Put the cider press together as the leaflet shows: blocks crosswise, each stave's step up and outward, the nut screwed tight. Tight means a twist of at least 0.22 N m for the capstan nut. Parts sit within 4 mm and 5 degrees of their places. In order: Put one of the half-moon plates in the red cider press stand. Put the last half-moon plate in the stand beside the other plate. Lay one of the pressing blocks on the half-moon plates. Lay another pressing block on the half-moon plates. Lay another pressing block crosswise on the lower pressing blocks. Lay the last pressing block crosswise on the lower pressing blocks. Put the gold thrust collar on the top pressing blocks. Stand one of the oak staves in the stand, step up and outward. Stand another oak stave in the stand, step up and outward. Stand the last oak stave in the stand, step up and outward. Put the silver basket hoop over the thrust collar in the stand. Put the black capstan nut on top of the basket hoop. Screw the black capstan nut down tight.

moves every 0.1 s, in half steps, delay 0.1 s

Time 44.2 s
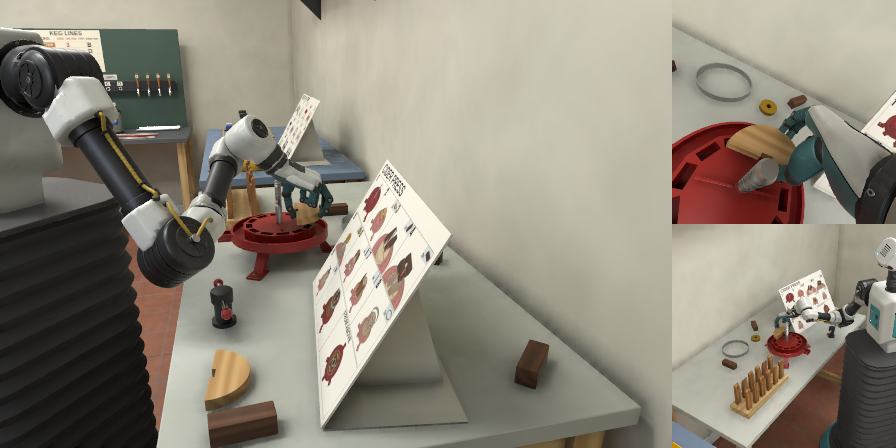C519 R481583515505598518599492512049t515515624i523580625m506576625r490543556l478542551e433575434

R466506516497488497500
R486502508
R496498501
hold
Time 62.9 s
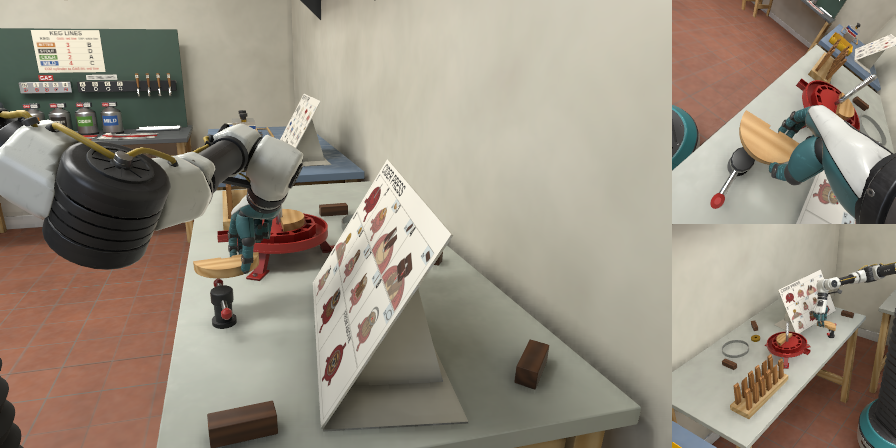C519 R456586456485599494469501595046t515516624i524578625m506577625r490543556l478542551e443535362

R493492548501540499500
R493492548501540499500
R493494548501540499500
R494492549500540500500
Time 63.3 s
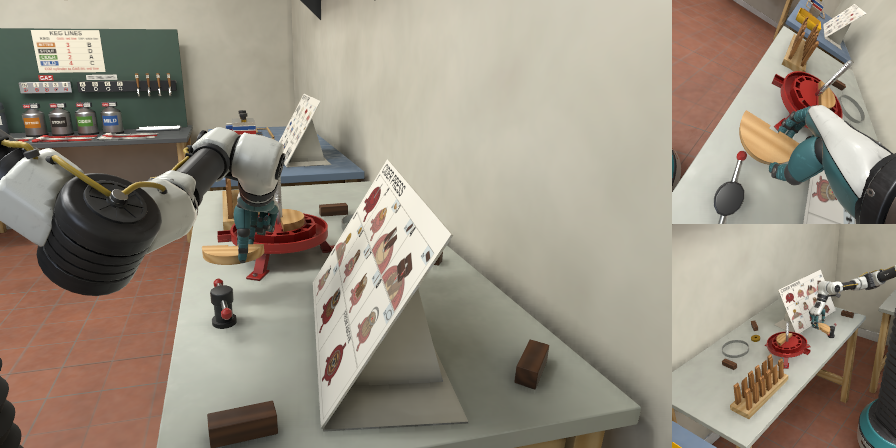C519 R455585466484599499497500600046t515516624i524578625m506577625r490543556l478542551e436545368

R493492548500540500500
R495492547500540500500
R495494547500540497500
R494494549500542497500
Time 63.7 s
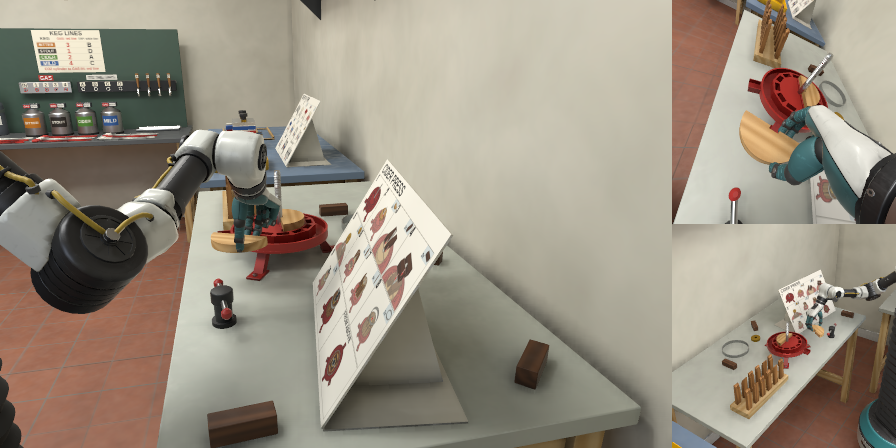C519 R455584476484599504526500597046t515516624i524578625m506577625r490543556l478542551e426556379

R493492548499540499500
R493492548500540500500
R495492547501540499500t502513498
R495492547500540497500
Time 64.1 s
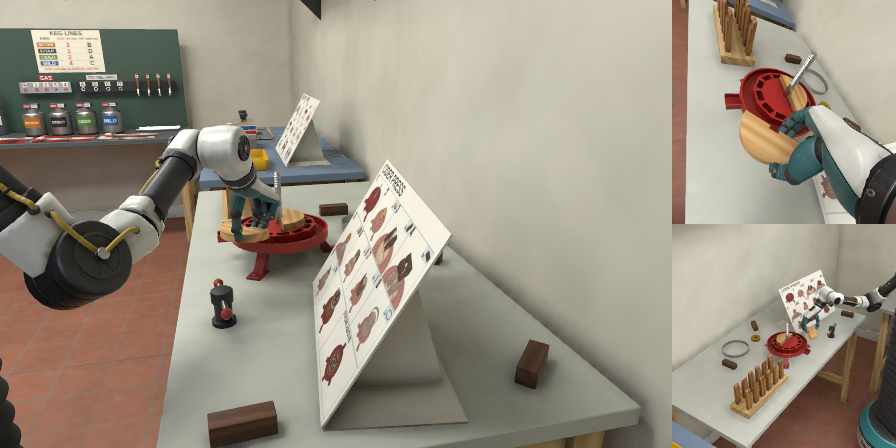C519 R454584485486599508549500587046t515516624i524578625m506577625r490543556l478542551e417561390

R493492548499540499500
R493492548499540499500
R493494548499540499500
R493494548500540497500
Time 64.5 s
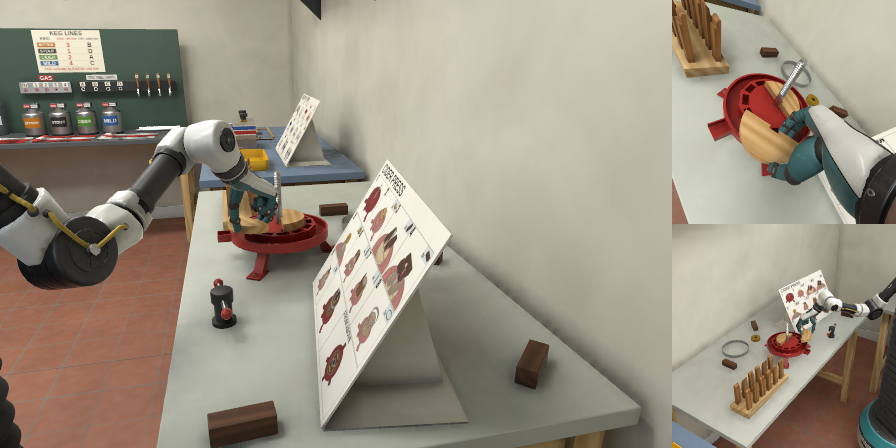C519 R453583496489599511575501567046t516516624i524578625m506577625r490543556l478542551e403562410

R493496545501540499500
R493498545501540499500
R495500544500538500500
R495504538499532499500
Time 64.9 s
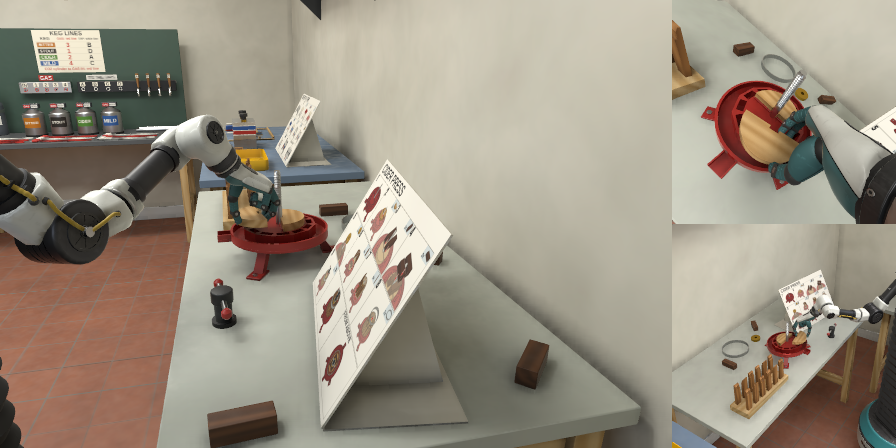C519 R453583506493599514590500543046t516516624i524578625m506577625r490543556l478542551e396557422

R497508525499524499500
R497508514501514499500
hold
R497496500
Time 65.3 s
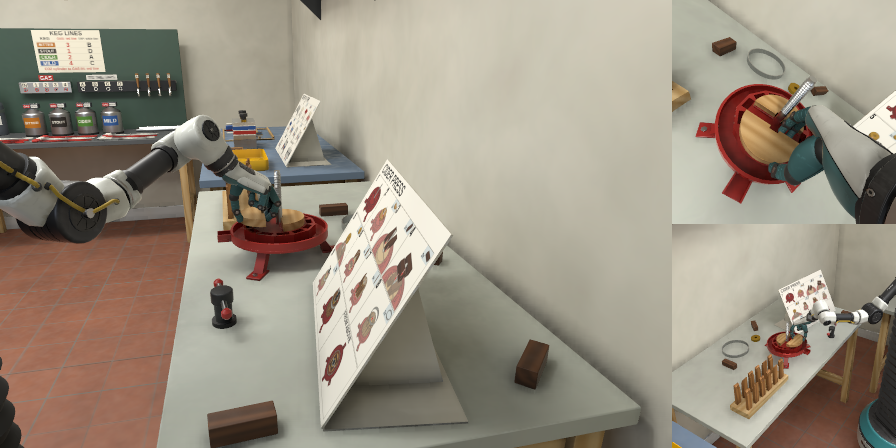C519 R452585511495599514596500529046t516516624i524578625m506577625r490543556l478542551e394555427

hold
hold
hold
R503502497500496500500t500513498
R506506497503494500500
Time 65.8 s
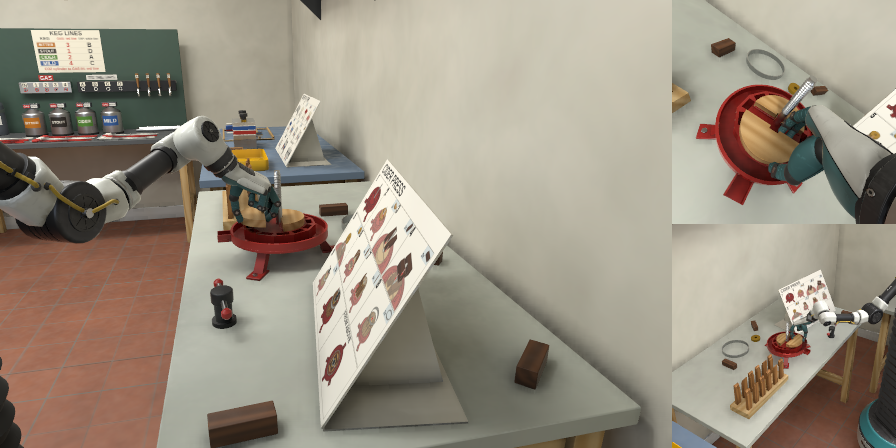C519 R452585511496599515596500529046t516516624i524578625m506577625r490543556l478542551e394555427

R506514497
R501514499
R499510499
hold
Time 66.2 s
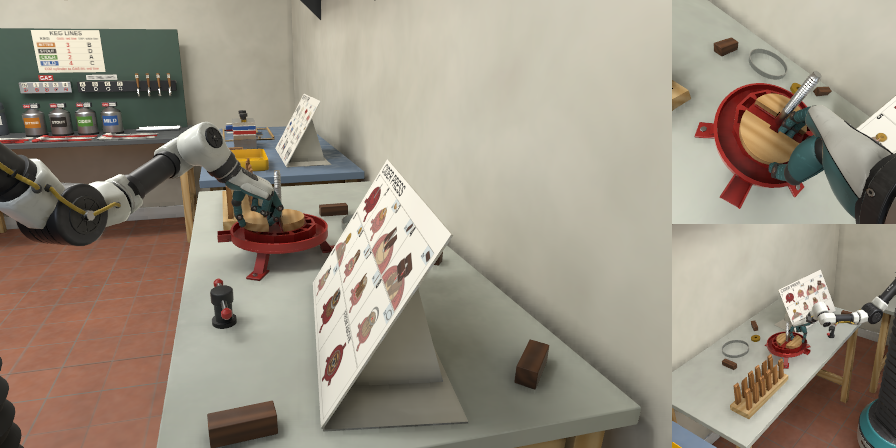C519 R454588511495599516595500531046t515516624i524578625m506577625r490543556l478542551e394555426

hold
R497500497t500507500i500496500m500497500
Rt500499500i500499500m500499500
Rt500498500i500502500m500502500
Rt500496500i500504500m500504500
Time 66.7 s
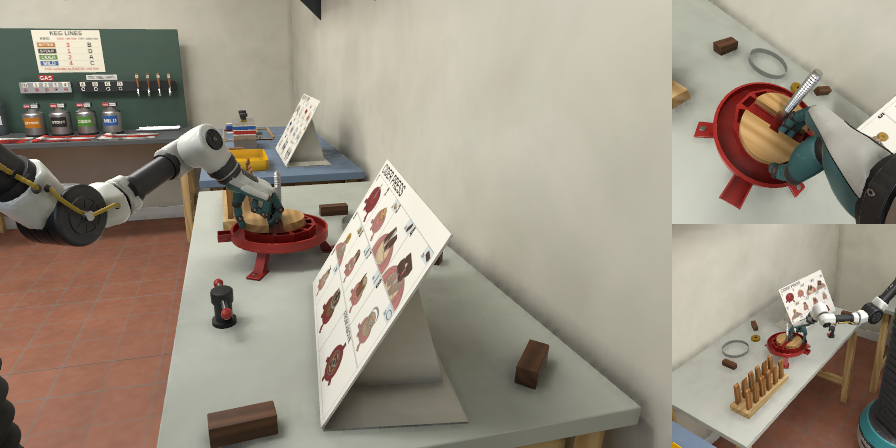C519 R454588511495599516595500531048t515515624i524578626m506577625r490543556l478542551e394556425

hold
hold
Rm500502500
hold
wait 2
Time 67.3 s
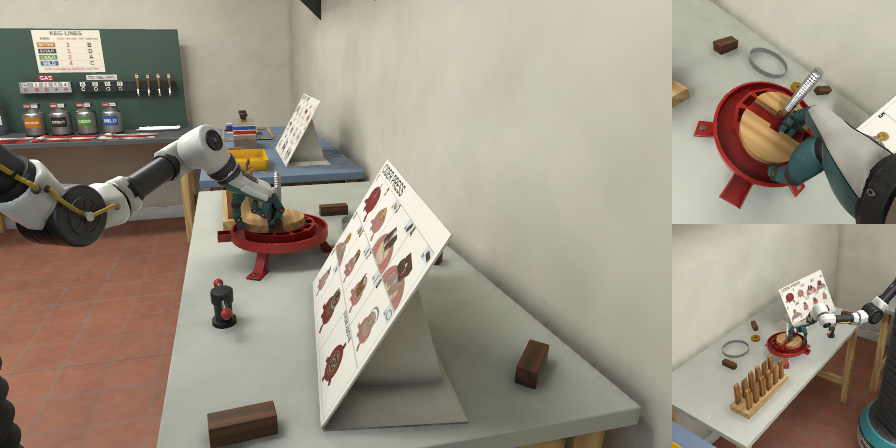C519 R454589511495599516595500531055t515511624i524582626m506581625r490543556l478542551e394556425

R499486499
R499470496
R492460497r500498502l500499502
R475464499496502498500r500498506l500499503
R449476504489506497500r500500505l501497504
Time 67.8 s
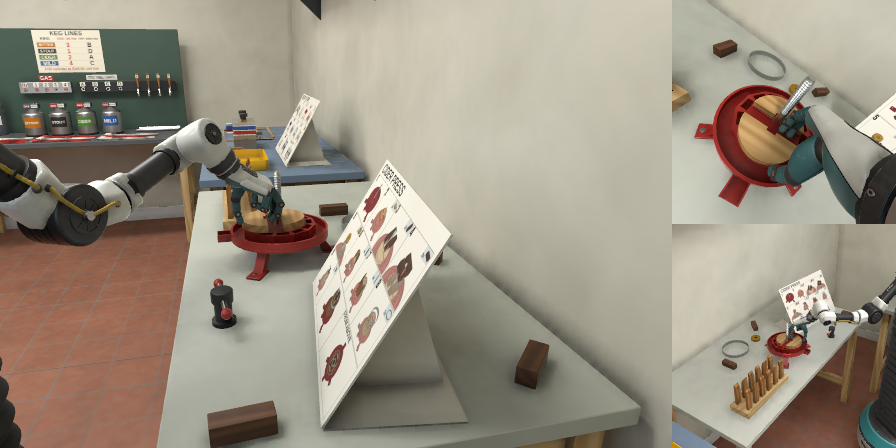C519 R453584511495599516595499531056t515511624i524582626m506581625r490541557l478541552e393555426

R423490509483510497500r500500503l501499505
R411502510482510495500r500500502
R418508509482510495500r500500502l500501503
R440512504486508497500r500500502l500500502
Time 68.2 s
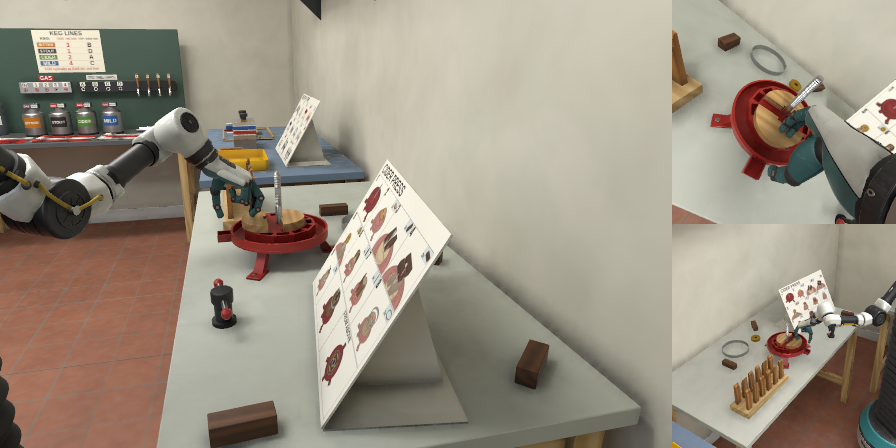C519 R438583512499600505597500525056t515511624i524582626m506581625r490541562l478539557e381553432

R466518502r500500502
R489522500497500500500r500500502
R503520500l501500501
R507510502r500500501
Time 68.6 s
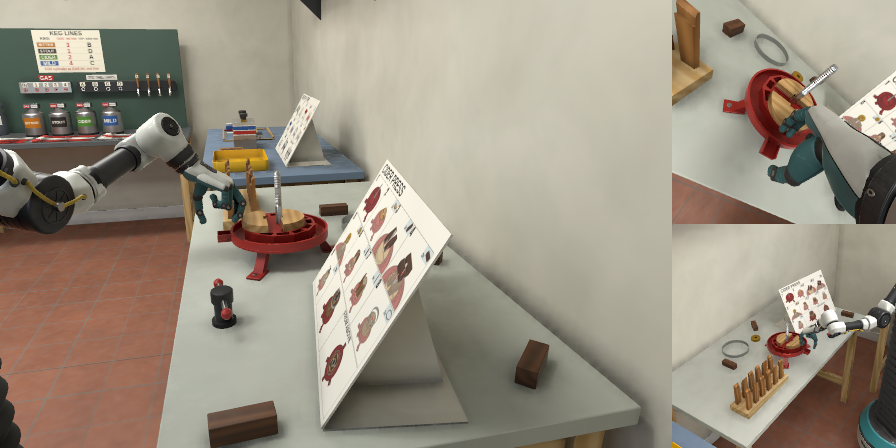C519 R432587512500600500597500523056t515511624i524582626m506581625r490541565l478539559e379553433

R504504502r500499501
Rm500502501
hold
hold
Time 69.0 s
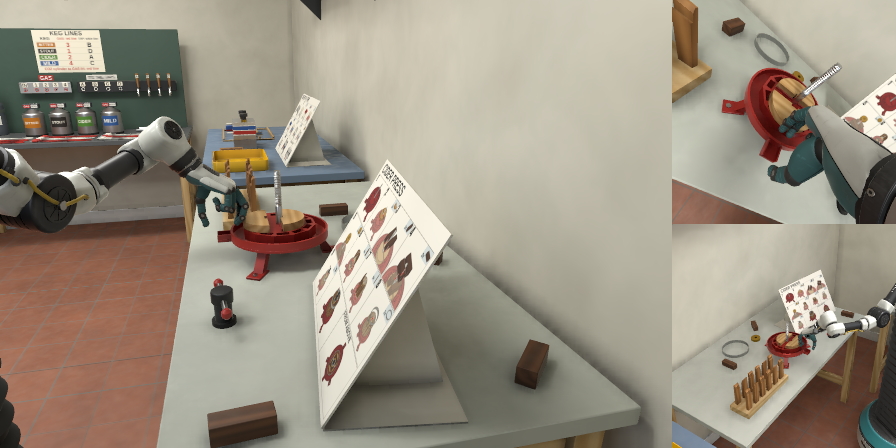C519 R433588513501600500597499523055t515511624i524582626m506581625r490540566l479539560e379552433

R497502497m500502501
hold
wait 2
R501502499
R506502500
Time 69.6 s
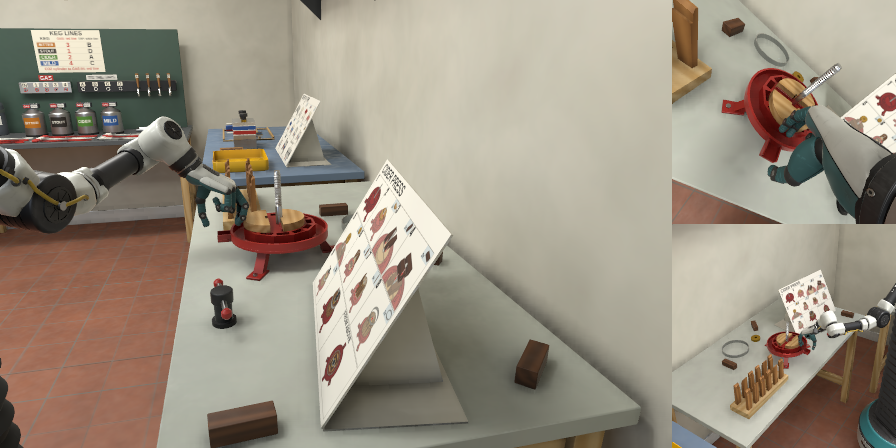C519 R434588513501600500597499523056t515511624i524582626m506582626r490540566l479539560e379552433

R510502502m500501500
R511502500
R511502500
R511502500
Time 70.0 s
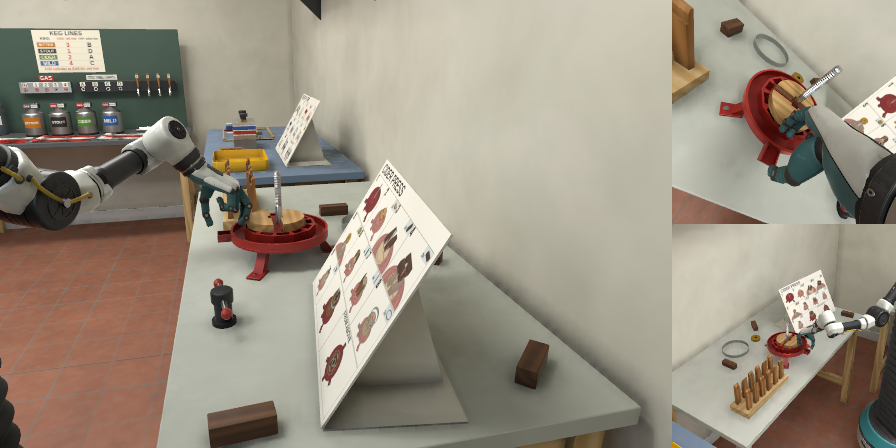C519 R436588514501600500597499523055t515511624i524582626m506581625r490540566l479539560e381551434

R510502502m500502500
R510502502
R508502500
R510502499
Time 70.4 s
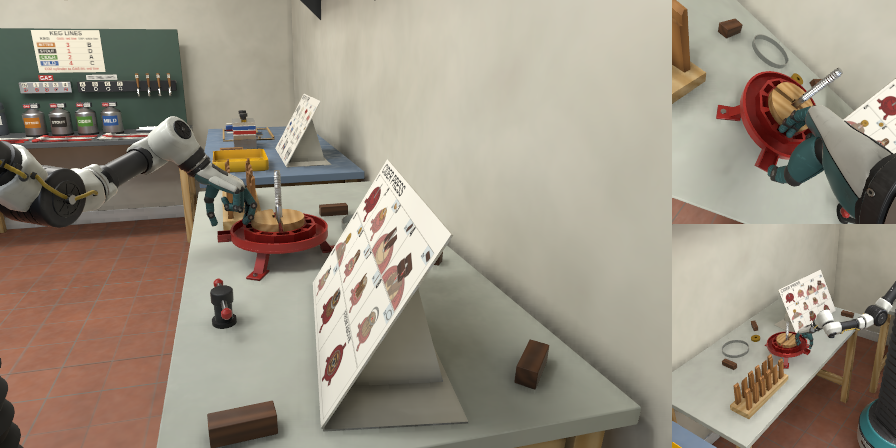C519 R438588514500600500597499523056t515511624i524582626m506582625r490540566l479539560e383550435

R510502499
R511502500m500502501
R508502500m500503501
R501502499
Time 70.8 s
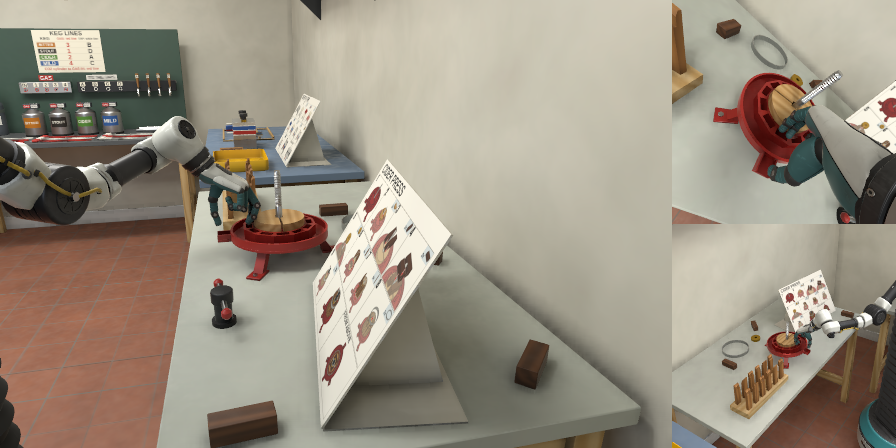C519 R440588515500600500597499523054t515511624i524582626m506578625r490540566l479539560e384549435

R497498500500500500500m500507501
Rm500508501
hold
Rm501508501
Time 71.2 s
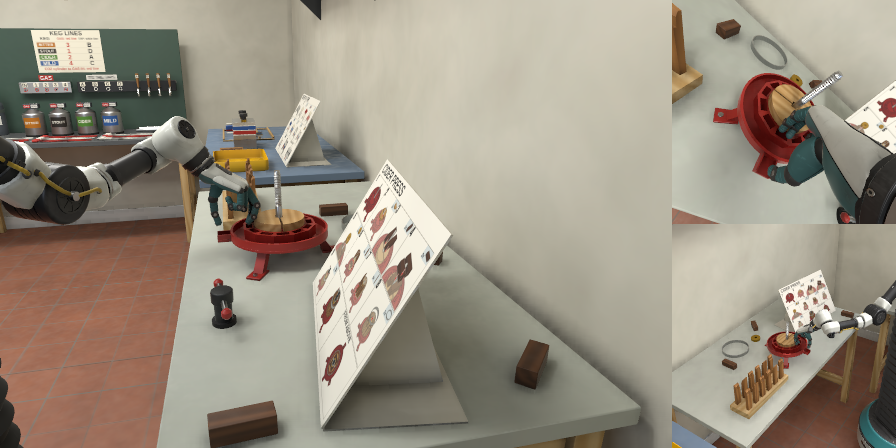C519 R440588515501600500597499523055t515511624i524582626m506580625r490540566l479539560e384549435

hold
Rm501508501
R501492499t500501500i500499500m501502500
R499472499t500506500i499497500m500498500r500500499l500500499
R497454497500498500500t501511499i499495499m500495499r500500497l500500497
R500442494500494500500t501514498i499493499m499492498
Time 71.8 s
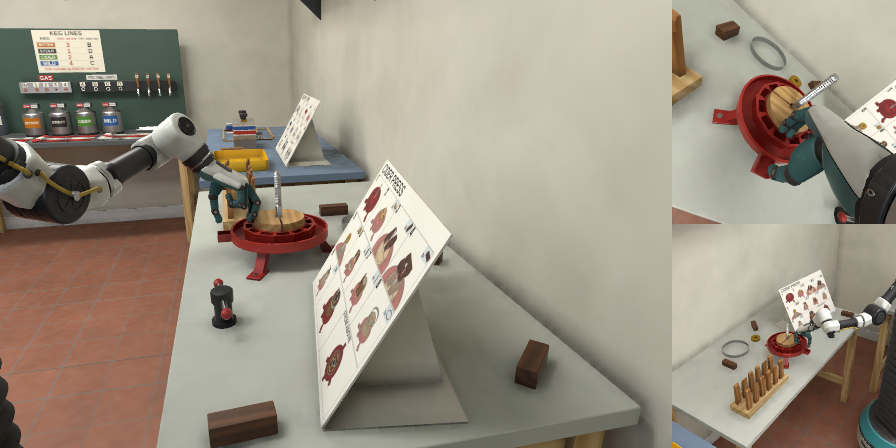C519 R440583515501600500597499523047t515516624i523579625m506579625r490540565l479539559e384549436

R509444489496488498500t500499500i500499500m500499500r500500499l501500500
R524446485493476498500t499495501i501500501r500500502l500500502
R536454483492468497500
R543460478490462496500r500500502
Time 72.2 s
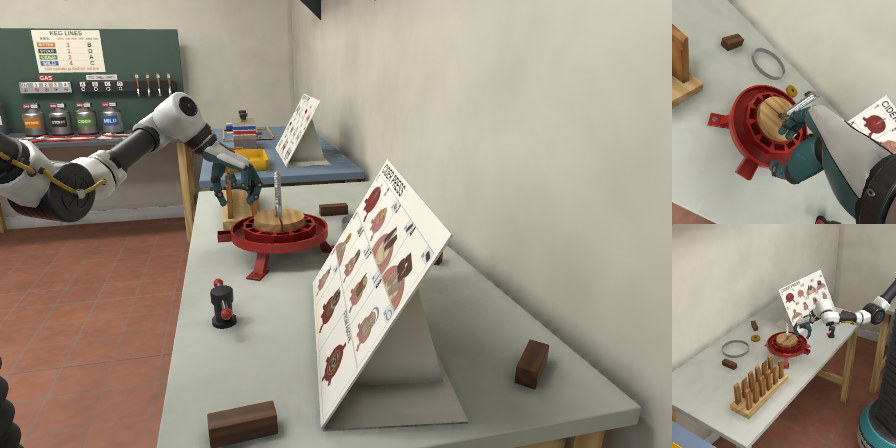C519 R444574513502600497594499534045t515517624i524577626m506577625r490540565l479539559e386549436

R543464476489460494500
R543466476490460493500
R542466477492460491500
R542466477492460491500
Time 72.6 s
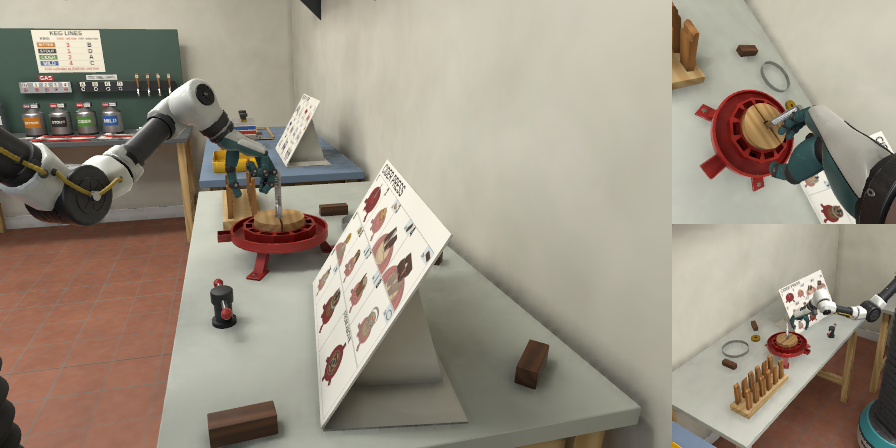C519 R455567507509599491578499562046t515516625i524577626m506577625r490540566l478539559e396550432

R543466476492460491500
R545466474493460493500
R543468476495460491500
R542466474495460489500
